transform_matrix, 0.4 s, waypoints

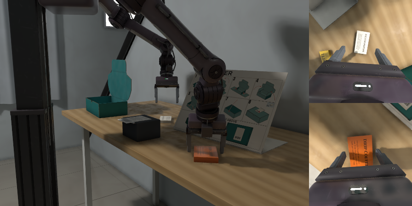R 474 -250 28, 10 33 -94, 96 -29 0, 93. L 455 291 99, -6 -34 -94, -99 17 0, 94. Base. Camera 174 -1094 329, 15 97 -17, 99 -16 0
right matrix: 0.276 0.956 0.098 0.474 0.899 -0.293 0.326 -0.250 0.340 -0.002 -0.940 0.028; gripper: 0.093
left matrix: -0.160 -0.986 -0.057 0.455 -0.925 0.170 -0.339 0.291 0.344 -0.002 -0.939 0.099; gripper: 0.094
base: 0.000 0.000 0.000

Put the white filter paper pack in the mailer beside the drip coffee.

right matrix: 0.276 0.956 0.100 0.474 0.899 -0.294 0.325 -0.250 0.340 0.000 -0.940 0.019; gripper: 0.087
left matrix: -0.156 -0.986 -0.055 0.455 -0.926 0.165 -0.339 0.291 0.343 -0.002 -0.939 0.099
